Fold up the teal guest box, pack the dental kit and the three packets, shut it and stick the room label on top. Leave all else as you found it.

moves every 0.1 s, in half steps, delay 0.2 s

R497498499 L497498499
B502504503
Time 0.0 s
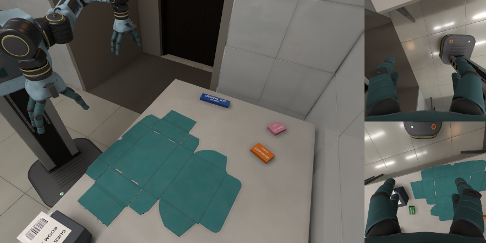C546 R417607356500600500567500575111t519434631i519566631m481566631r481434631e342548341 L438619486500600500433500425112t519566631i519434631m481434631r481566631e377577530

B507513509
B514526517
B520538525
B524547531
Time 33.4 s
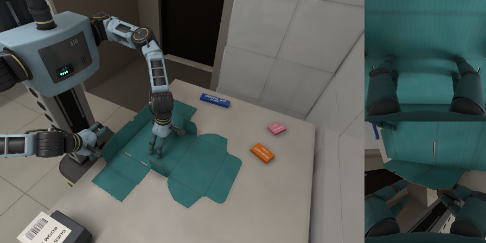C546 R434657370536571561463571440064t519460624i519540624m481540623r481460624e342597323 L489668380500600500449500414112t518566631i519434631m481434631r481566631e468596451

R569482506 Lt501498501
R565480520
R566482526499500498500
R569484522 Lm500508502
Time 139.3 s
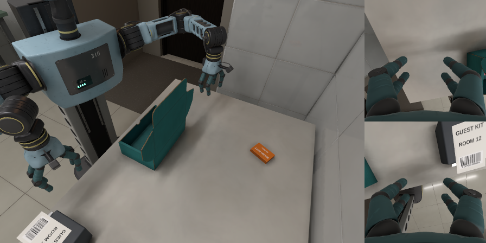C546 R419637325508599493433500426069t518457631i519543631m481543631r481458631e339592319 L539637435507600493433500426069t519542631i519458631m481458631r481543631e505594508

B513509500
B526519500
B537526500
B541529500
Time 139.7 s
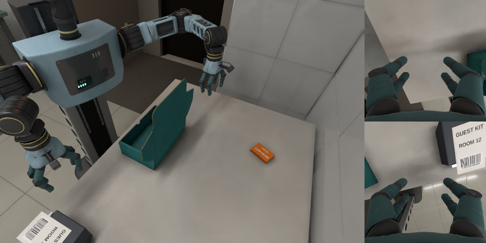C546 R420637324508599493433500426069t518457631i519543631m481543631r481458631e342592319 L540636434508599493433500426069t519542631i519458631m481458631r481543631e508594507

L506502500500500500500 B539528500
B532523500
B520514500
hold
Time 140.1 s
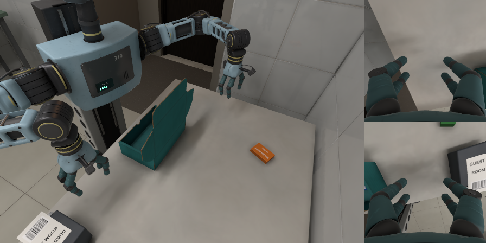C546 R442637322507599493433499426069t518457631i519543631m481543631r481458631e362592316 L563638432507600493433500426069t519542631i519458631m481458631r481543631e528594505

hold
L492496500
hold
hold
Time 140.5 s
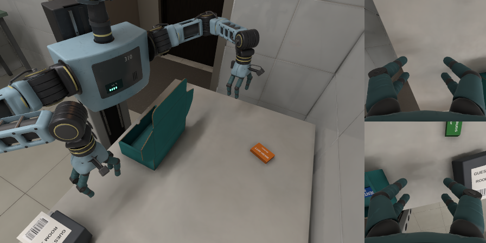C546 R448637321507599493433500426069t518457631i519543631m481543631r481458631e367592316 L568637432508599493433500426069t519542631i519458631m481458631r481543631e533595505

hold
hold
hold
R515508457t500501500i500498500m500498500r500502500 L475460493
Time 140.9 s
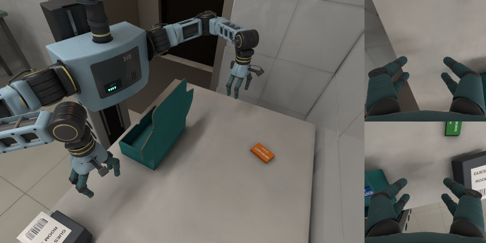C546 R448637321507599493433500426069t518457631i519543631m481543631r481458631e368592316 L568637431508599493433500426069t519542631i519458631m481458631r481543631e533594504

R535518411t500505500i500491500m500491500r500509500 L454424485
R548526375500502500500t500502500i500496500m500496500r500503500 L434394478
R552528361t500508499i500488499m500488499r500511499 L426384475
R552528358t500499500i500503500m500503500r500497500 L425380477
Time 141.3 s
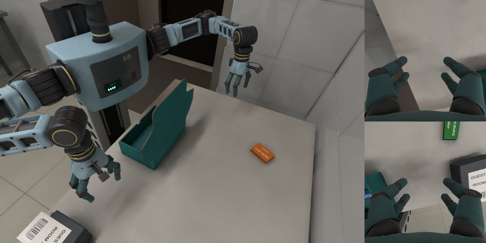C546 R449637318508599493433500426068t518458631i519542631m481542631r481458631e370592315 L566634431508599493433500426069t519542631i519458631m481458631r481543631e534594504

R553528360497502497500e570488479 L425378477
R553528360t500496500r500494500 L423378478
R550526365 L423378478e508434455
R534520404496502498500 L423380478
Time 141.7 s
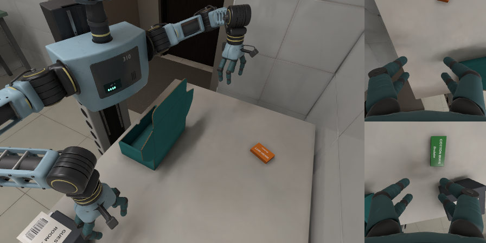C546 R459642293507600494433501426060t518461631i519537631m481537631r481463631e380591311 L553613426509599493433500426069t519542631i519458631m481458631r481543631e536588500

R520510447 L427386480
L447416486e495444464
hold
hold
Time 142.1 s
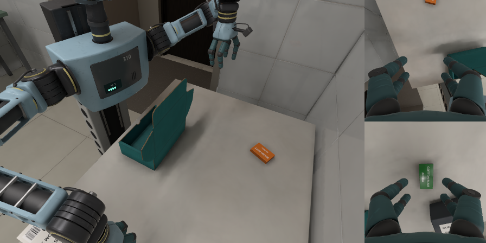C546 R465646276507600494432500427065t518459631i519540631m481540631r481460631e390590309 L541594422508599493433500426069t519542631i519458631m481458631r481543631e537577493

L496496501
hold
hold
hold
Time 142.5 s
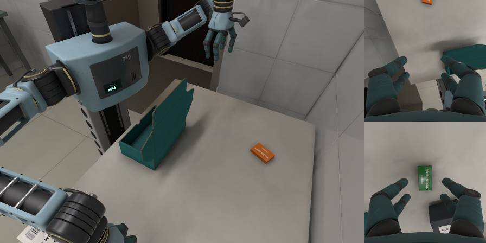C546 R466646275508599493432500427065t518459631i519540631m481540631r481460631e391590309 L538588421508599493433500426069t519542631i519458631m481458631r481543631e536573490

R496536501 L499498501
R496574501500498500500
R496600501
R497602500500496500500
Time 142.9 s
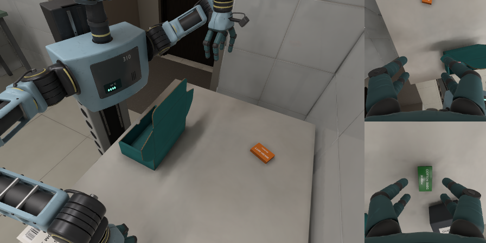C546 R465649275508599493432500427065t518459631i519540631m481540631r481460631e391591309 L538588421508599493433500426069t519542631i519458631m481458631r481543631e536573490

R496582501
R497558503
R497532503
hold
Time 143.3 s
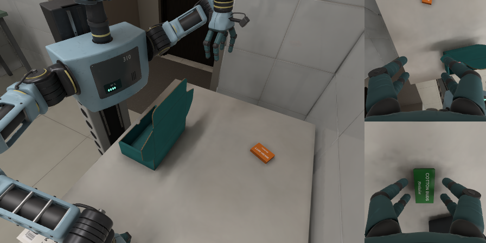C546 R465665275507600493433500426065t518459631i519540631m481540631r481460631e392596308 L538588421508599493433500426069t519542631i519458631m481458631r481543631e536573490

hold
Rt500506500i500495500m500495500r500506500
Rt500512500i500489500m500489500r500512500
Rt500512500i500489500m500489500r500512500
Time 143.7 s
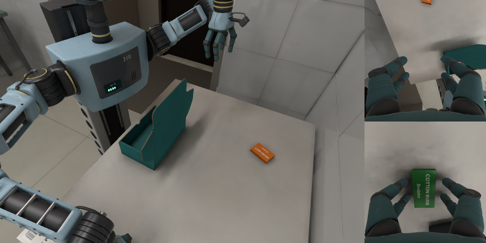C546 R465667275508599493433500426065t518459631i519540631m481540631r481460631e392597308 L538588421508599493433500426069t519542631i519458631m481458631r481543631e536573490

Rt500512500i500488500m500488500r500512500
Rt500502499i500497499m500497499r500503499
Rt500508498i500487497m500487497r500513497
Rt500514496i500477493m500478493r500522493
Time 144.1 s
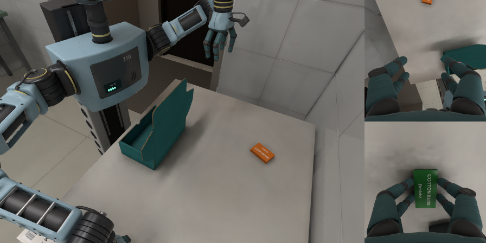C546 R465667275508599493433500426043t518471631i519531632m481530632r481471631e392597308 L538588421508599493433500426069t519542631i519458631m481458631r481543631e536573490

Rt500517495i500473491m500473491r500527491
hold
Rm500475492
hold
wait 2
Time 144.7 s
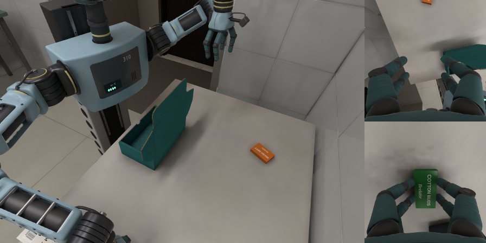C546 R465667275508599493433500426038t518474630i519528631m481528631r481474631e392597308 L538588421508599493433500426069t519542631i519458631m481458631r481543631e536573490

hold
R501498501
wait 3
R499474501 L527532473500504500500t500503500i500497500m500497500r500503500
R499446501 L555564445500506500500
R499406501 L579590423500508500500
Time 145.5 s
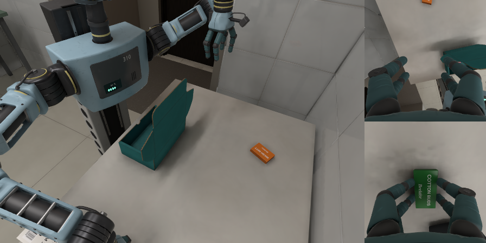C546 R465667275508599493433500426038t518474630i519528631m481528631r481474631e392597308 L538588421508599493433500426069t519542631i519458631m481458631r481543631e536573490

R498380504500502500500e493460504 L588598415499508499500
R492374518500506500500 L588602415499508499500
R483386537500512500500 L588602415497508497500
R468416569501524501500 L588602415497508497500
